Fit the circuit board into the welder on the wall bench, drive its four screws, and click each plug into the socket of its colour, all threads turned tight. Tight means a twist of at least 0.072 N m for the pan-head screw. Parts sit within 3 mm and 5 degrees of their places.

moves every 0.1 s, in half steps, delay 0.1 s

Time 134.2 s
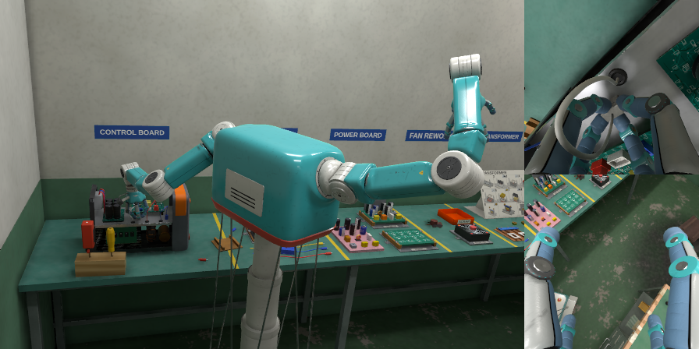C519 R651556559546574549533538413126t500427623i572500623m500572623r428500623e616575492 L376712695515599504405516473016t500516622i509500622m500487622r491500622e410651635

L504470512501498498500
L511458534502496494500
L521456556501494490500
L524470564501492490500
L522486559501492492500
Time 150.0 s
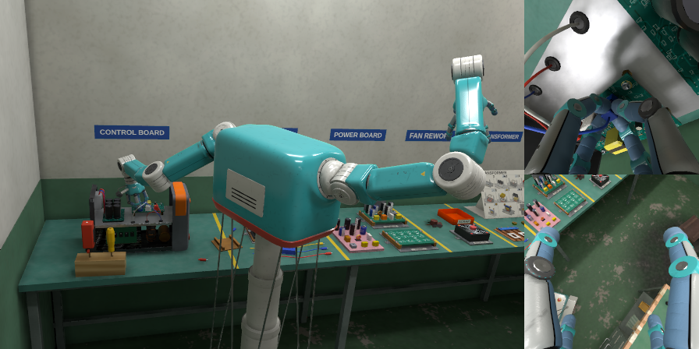C519 R652556559546574550532538413126t500427623i572500623m500572623r428500623e616575492 L373706709522597510406524477007t500509621i510500622m500488622r491500622e406647649

L499538504
L497504503
hold
hold
hold
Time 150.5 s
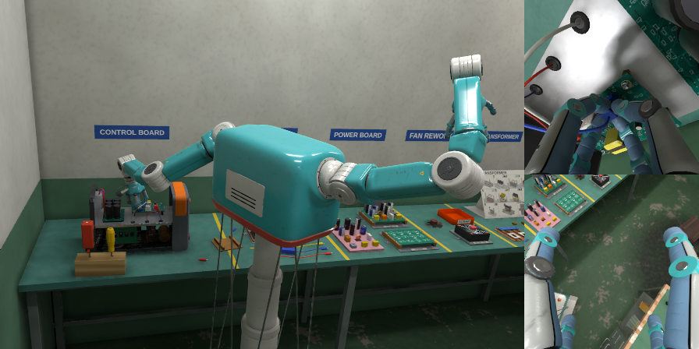C519 R651556560546574549533538413126t500427623i572500623m500572623r428500623e616575492 L373706709523597509406524477008t500509621i510500622m500488622r492500622e406647648

hold
hold
L497500503
L497496503
L497496503
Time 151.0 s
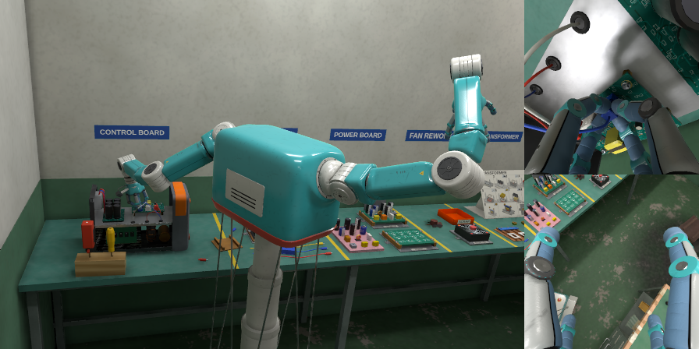C519 R651556559546574549532538413126t500427623i572500623m500572623r428500623e616575492 L373706709523597509406524477008t500509622i510500622m500488622r491500622e406647648

hold
hold
L500498500500500500500
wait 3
Lt500485491i477500485m500523486r522500485
Lt500497499i495500498m500504498r504500498
Lt500501500i501500500m500499500r499500500
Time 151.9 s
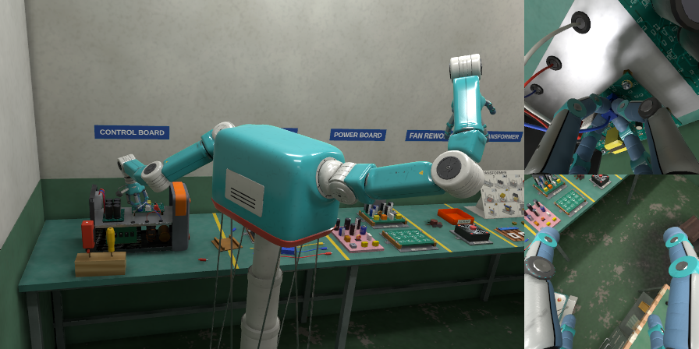C519 R651556559546574549533538413126t500427623i572500623m500572623r428500623e616575492 L373706709523597509406524477008t500509622i510500622m500488622r491500622e406647648

Lt500502500i502500500m500498500r498500500
Lt500503499i503500499m500498499r497500499
Lt500506500i506500500m500495500r493500500
Lt500515500i517500500m500484500r484500500
Lt500517501i518500501m500482501r482500501
